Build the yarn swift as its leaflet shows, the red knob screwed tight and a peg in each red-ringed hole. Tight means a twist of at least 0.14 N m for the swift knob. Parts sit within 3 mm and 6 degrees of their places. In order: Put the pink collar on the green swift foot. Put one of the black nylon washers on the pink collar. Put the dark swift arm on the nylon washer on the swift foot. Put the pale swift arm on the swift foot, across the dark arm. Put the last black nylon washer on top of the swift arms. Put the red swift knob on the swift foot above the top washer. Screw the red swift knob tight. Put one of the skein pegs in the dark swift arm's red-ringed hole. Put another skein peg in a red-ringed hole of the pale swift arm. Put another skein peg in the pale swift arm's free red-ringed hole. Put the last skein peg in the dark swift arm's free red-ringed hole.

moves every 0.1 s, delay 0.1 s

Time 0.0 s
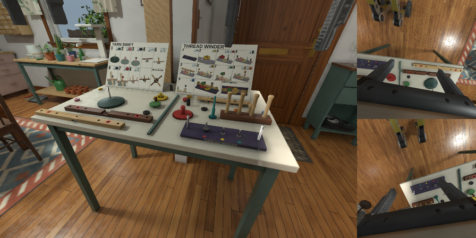C530 R535506313500600500407500538110e571485260 L435498337500600500407500538110e412477277 E522530

hold
R500498500 L500498500
R500494500e500494500 L500494500e500494500
R500489500e501488500 L500489500e499488500
R500484500e501483500 L500484500e499483500
R500479500e499480500 L500479500e501480500
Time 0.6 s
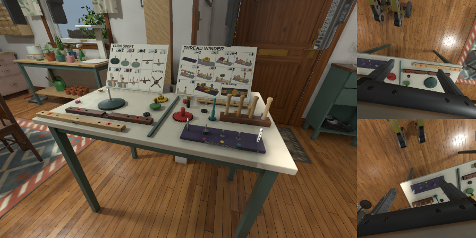C530 R535506313500600500407500538110e571486260 L435498337500600500407500538110e412478277 E522530

R500474500e496478500 L500474500e503478501
R500475500e497478500 L500475500e503478501
R500479500e499479500 L500479500e501479500
R500481500e500480500 L500480500e500480500
R500480500e500480500 L500480500e500480500
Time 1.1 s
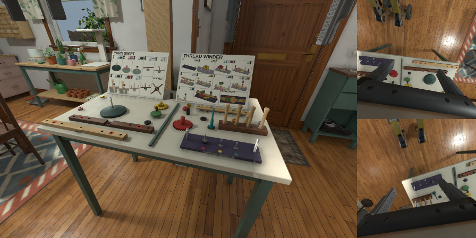C530 R535505313500600500407500538110e570485260 L435496337500600500407500538110e413478277 E522530

R500480500e501480500 L500481500e499480500
R500480500e500480500 L500480500e499480500
R500479500e500479500 L500479500e500479500
R500479500e499479500 L500478500e501479500
R500480500e501480500 L500480500e500480500
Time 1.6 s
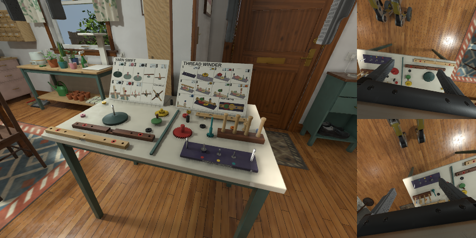C530 R535505313500600500407500538110e570485260 L435496337500600500407500538110e413478277 E522530

R500481500e501480500 L500481500e499480500
R500479500e500479500 L500480500e500479500
R500479500e500479500 L500479500e500479500
R500480500e501480500 L500480500e499480500
R500481500e501480500 L500480500e499480500
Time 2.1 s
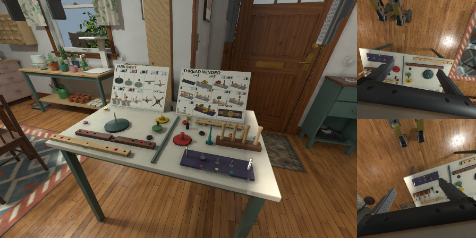C530 R535505313500600500407500538110e570484260 L435496337500600500407500538110e413477277 E522530

R500479500e500479500 L500479500e500479500
R500480500e501479500 L500480500e499479499
R500485500e504480500 L500485500e496480499
R500491500e504487500 L500491500e497487499
Re501495500
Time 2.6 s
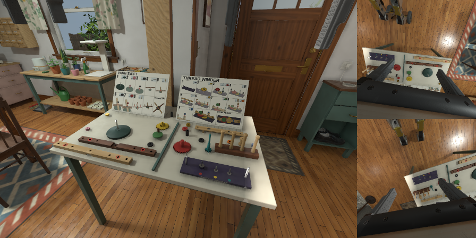C530 R535506313500600500407500538110e571486260 L435498337500600500407500538110e413478277 E522530

hold
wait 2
R500499500 L500499500
hold
B500500504
B500500512
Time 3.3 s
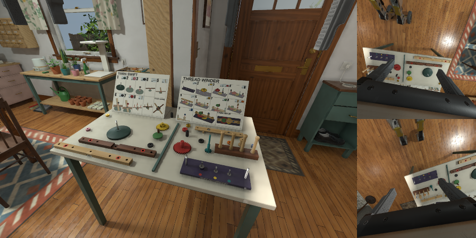C530 R535506313500600500407500538110e571485260 L435498337500600500407500538110e412477277 E522530

B500500520
R499500500 B500500528
L499500500 B500500536
R499500500 B500500544
L499500499 B500500550
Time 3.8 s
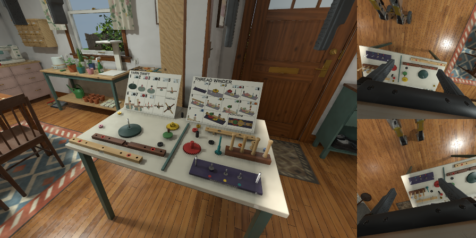C530 R535506313500600500407500538110e570485261 L434498337500600500407500538110e411477275 E522530

B500500557
B500500563
L499500500 B500500568
B500500572
B500500575
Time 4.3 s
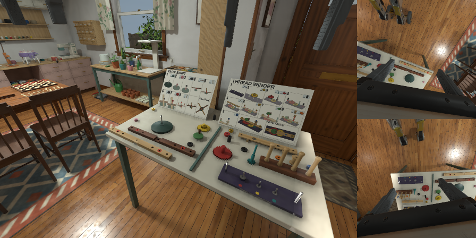C530 R535506313500600500407500538110e571485260 L434498336500600500407500538110e412477277 E522530

R499499500 B500500578
B500500581
B500500582
R500500500 B500500582
B500500582
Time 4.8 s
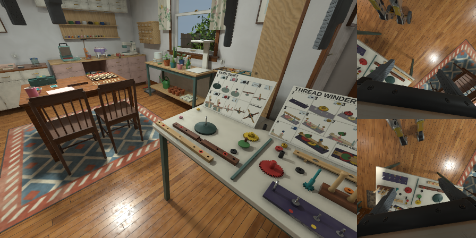C530 R535506313500600500407500538110e569485262 L434498336500600500407500538110e410477274 E522530

B500500581
B500500578
B500500575
B500500571
B500500567
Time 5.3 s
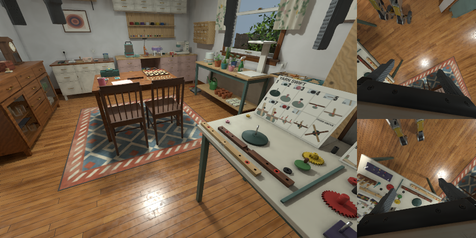C530 R535506313500600500407500538110e571485260 L434498336500600500407500538110e412477277 E522530

B500500561
B500500555
B500500549
R501500500 B500500542
B500500535
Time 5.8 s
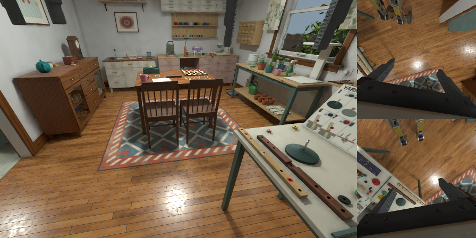C530 R535506313500600500407500538110e570485261 L434498336500600500407500538110e411477276 E522530

L501499500 B500500527
B500500518
L501500500 B500500510
R501500499 L501500501 B501500503
L501500501 B507500499
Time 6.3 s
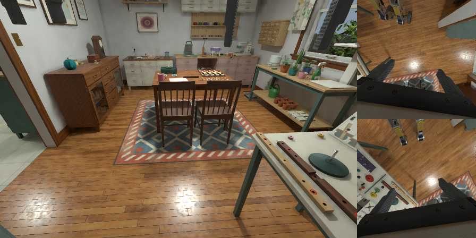C530 R535506313500600500407500538110e571485260 L434498336500600500407500538110e412477277 E522530

R501500500 B515500497
B523500496
B531500495
B539500494
B546500493
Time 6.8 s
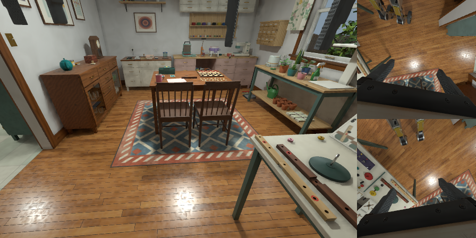C530 R535506313500600500407500538110e571485260 L435498337500600500407500538110e413477277 E522530

B551499492
B556499491
B561499490
B565500489
B568500489
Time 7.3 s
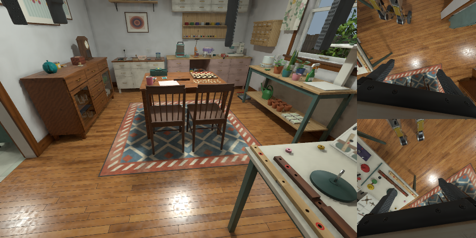C530 R535506313500600500407500538110e573485263 L435498337500600500407500538110e414477281 E522530

B570499489
B570499488
B570499488
B569499489
B567499489
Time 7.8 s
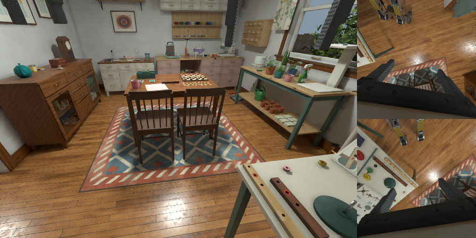C530 R535506313500600500407500538110e573485263 L435498337500600500407500538110e414477281 E522530

R500500500 B564500489
B560500490
B555499491
B550499492
B544500493
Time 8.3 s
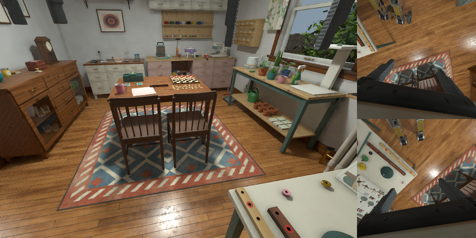C530 R535506313500600500407500538110e571485260 L435498337500600500407500538110e412477277 E522530

B536500494
B529500495
B521500497
B513500498
hold
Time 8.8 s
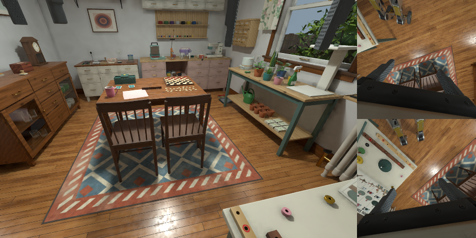C530 R535506313500600500407500538110e571485260 L435498337500600500407500538110e412477277 E522530

hold
hold
hold
hold
hold
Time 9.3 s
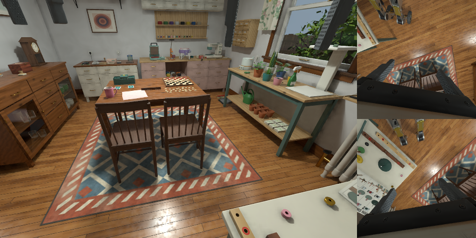C530 R535506313500600500407500538110e571485260 L435498337500600500407500538110e412477277 E522530

hold
E498500
E484503
E458508
E425515
E394521
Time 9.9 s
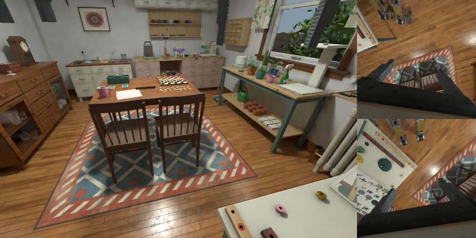C531 R526506316500600500404500529110e568484267 L424497330500600500404500528110e408477268 E516531

E370526
E357529
E355529
E366527
E388522
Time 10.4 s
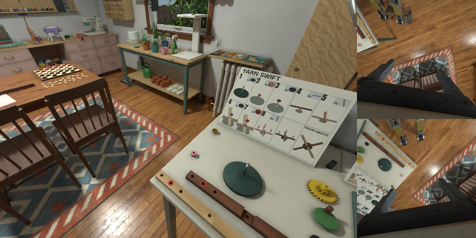C538 R470503316500600500406500466110e532482301 L379495266500600500406500466110e403474207 E480539

E419516
hold
hold
hold
hold
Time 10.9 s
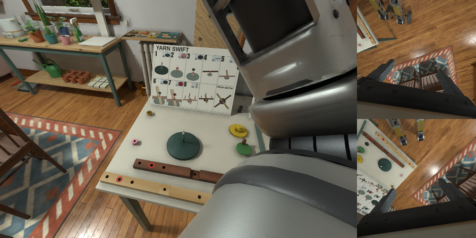C543 R437502296500600500428500430110e500480308 L375493214500600500428500430110e421473170 E455544

hold
hold
hold
R501508504500501500494e506499505
R503517509500502500476e511499510
R505527515500504500500e515504518
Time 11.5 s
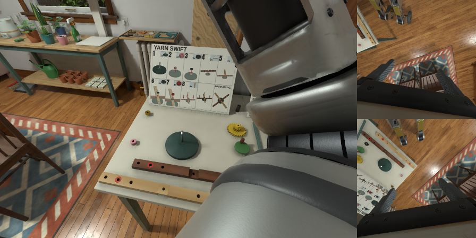C543 R437504297500600500428500431095e501480309 L375493213500600500429500430110e421473169 E455544

R507535519500506500476e516510524
R508542522500508500500e517513527
R508544524500509500482
R508545525500510500500
R508546524500510500500
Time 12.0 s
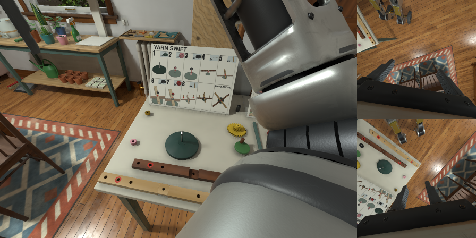C543 R441525308500600500419500441044e509485321 L375493213500600500429500430110e421473169 E455544

R508546524500510500500
R508546524500511500500e513516517
R509546524500512500500e513515515
R509545524500512500500e511517515
R508545525500512500500e510519514
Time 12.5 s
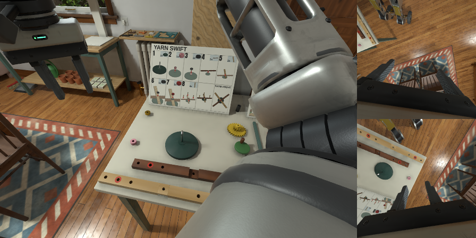C543 R446553323500600500408500461044e517497334 L375493213500600500429500430110e421473169 E455544

R508545525500511500500e509519513
R508546524500511500500e509520512
R508546524500511500500e507519510
R509546524500511500500
R508546524501511500500
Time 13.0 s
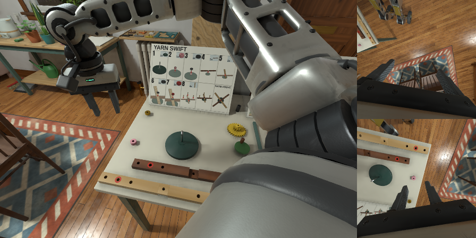C543 R451578336500600500402500482044e521507340 L375493213500600500429500430110e421473169 E455544

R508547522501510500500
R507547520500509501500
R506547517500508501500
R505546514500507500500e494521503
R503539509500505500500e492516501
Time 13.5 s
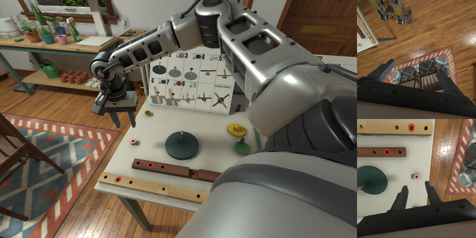C543 R454601345500600500400500497044e522518343 L375493213500600500429500430110e421473169 E455544

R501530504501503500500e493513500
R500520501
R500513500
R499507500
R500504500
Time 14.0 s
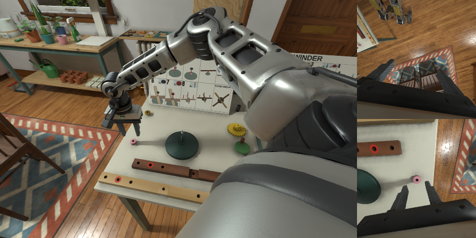C543 R455614347500600500400500501044e518525343 L375493213500600500429500430110e421472169 E455544

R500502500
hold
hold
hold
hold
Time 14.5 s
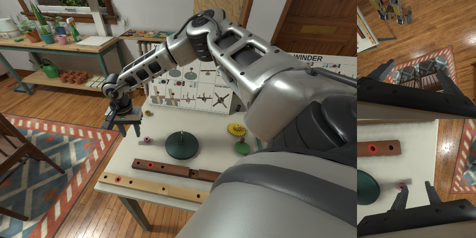C543 R455615347500600500400500501044e518525343 L375493213500600500429500430110e421472169 E455544

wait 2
R506500501
R512500502
R520501504
R525503505499500500500e527506506
R524508505e526510505
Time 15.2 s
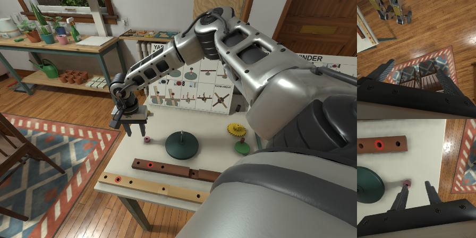C543 R463615349500600500400500501044e526526345 L375493213500600500429500430110e421473169 E455544

R520514504 Le500500500
R511518502500500500500
R504520501
R501518500
R500513500
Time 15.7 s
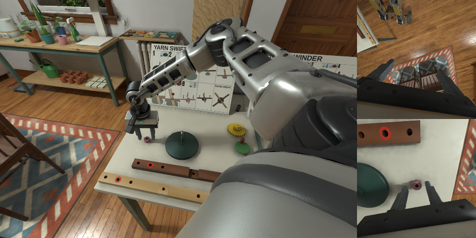C543 R468624350500600500400500501044e530530345 L375493213500600500429500430110e421473169 E455544

hold
R500502500
hold
R500500500500500500460
R500500500500500500460
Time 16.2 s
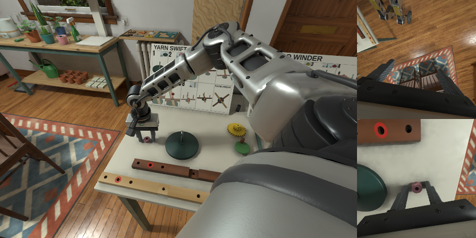C543 R468626350500600500400500501026e529532345 L375493213500600500429500430110e421473169 E455544

R500500500500500500474
hold
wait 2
R500492500
R500481500
R500469500500502500500
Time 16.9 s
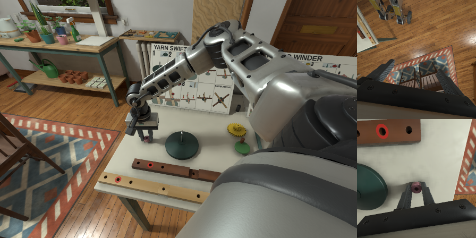C543 R468624350500600500400500501025e529531345 L375493213500600500429500430110e421473169 E455544

R501461499500504500500
R507456499500508500500
R514455498500512500500
R526463496500516500500
R538473493499517499500
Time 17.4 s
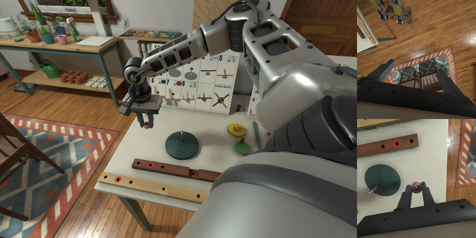C543 R473602349499600501401499515025e538521345 L375493213500600500429500430110e421473169 E455544

R546484492499517499500e551502493
R548492492500517500500e553510490
R548497493500516500500
R545501493500514499500
R533508494499509499500
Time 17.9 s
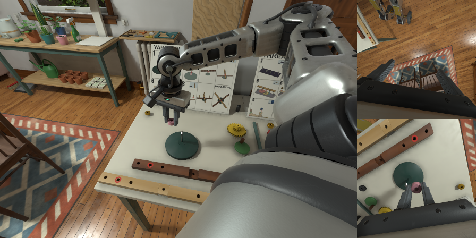C543 R497595345499600500411499545025e565523340 L375493213500600500429500430110e421473169 E455544

R520513497500504499500
R510514499500502499500
R503511499
R500507500
R499504500
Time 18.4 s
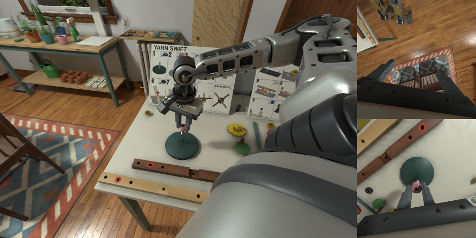C543 R505601343500600500414500551025e575527336 L375493213500600500429500430110e421473169 E455544

hold
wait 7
R499501501
R499503501
R499505500
R500505500
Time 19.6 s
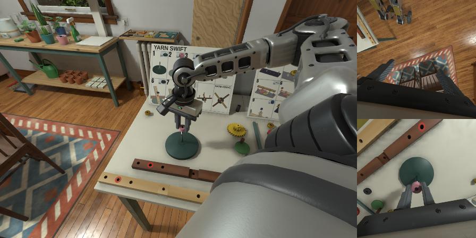C543 R505602344500600500414500551025e574527337 L375493213500600500429500430110e421473169 E455544

R500505500
R500505500
R500504500
R500504500
R500505500
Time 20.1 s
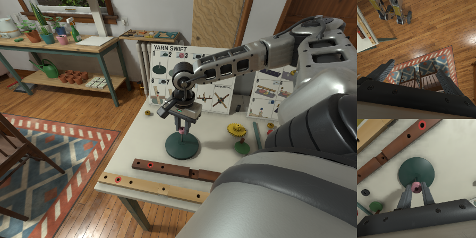C543 R505605344500600500414500551025e573528337 L375493213500600500429500430110e421473169 E455544

R500505500
R501505501
hold
R499502501
R499501500
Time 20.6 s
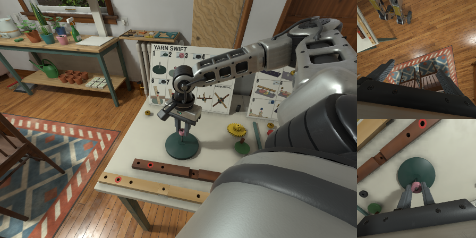C543 R505607344500600500414500551025e572528337 L375493213500600500429500430110e421473169 E455544

R500500499
hold
R501500499
R501500500
R501501501
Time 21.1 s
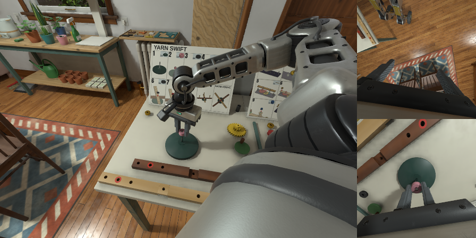C543 R505607343500600500414500551025e572528337 L375493213500600500429500430110e421473169 E455544

R501502501
R500504500
R500506500
R500506500
R500505500
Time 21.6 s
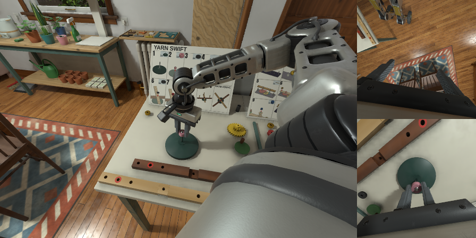C543 R505609344500600500414500551025e572529338 L375493213500600500429500430110e421473169 E455544

R500505500e502506500
R500506500
R500506500
R500505500
R500505500
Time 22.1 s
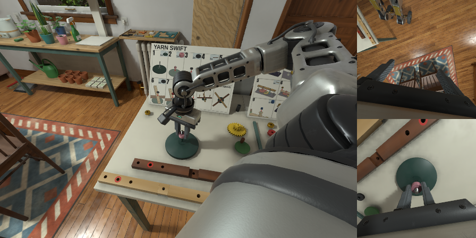C543 R505612344500600500414500551025e571530338 L375493213500600500429500430110e421472170 E455544

R500505500
R500506500
R500506500
R500505500
R500505500
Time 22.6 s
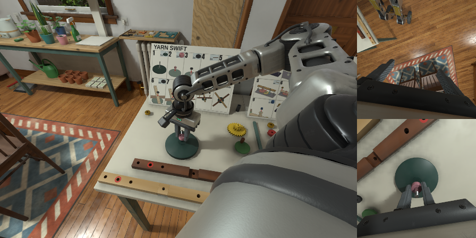C543 R505615344500600500414500551025e570531339 L375493213500600500429500430110e421472170 E455544

R500506500
R500506500
R500505500
R500505500
R500505500
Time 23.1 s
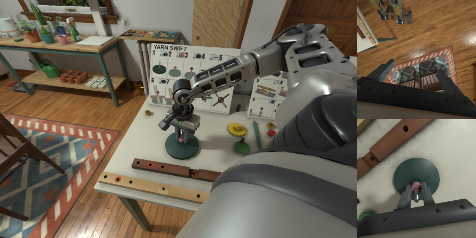C543 R504618344500600500414500551025e569531339 L375493213500600500429500430110e421472170 E455544

R500504500
hold
hold
hold
R500500500500500500519
hold
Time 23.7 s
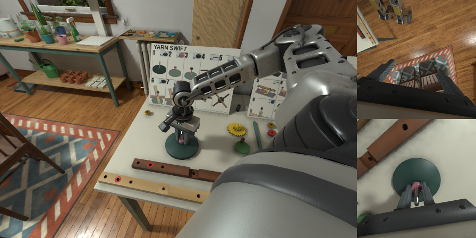C543 R504619344500600500414500551025e569532339 L375493213500600500429500430110e421472170 E455544

hold
hold
R500497500
R500490500
R500481500
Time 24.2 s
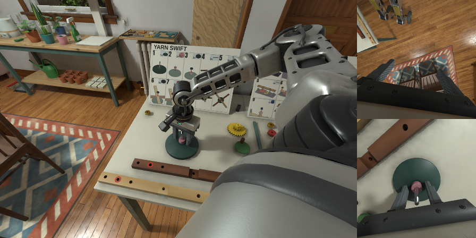C543 R505618343500600500414500551044e569532339 L375493213500600500429500430110e421472170 E455544

R500472500
R500467500
R500465500
R500471500
R500479500
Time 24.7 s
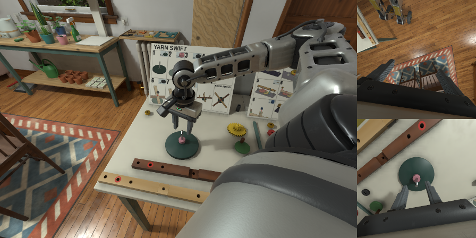C543 R505601344500600500414500551044e575529336 L375493213500600500429500430110e421472170 E455544

R500488500
hold
hold
hold
B500500497
B500500490
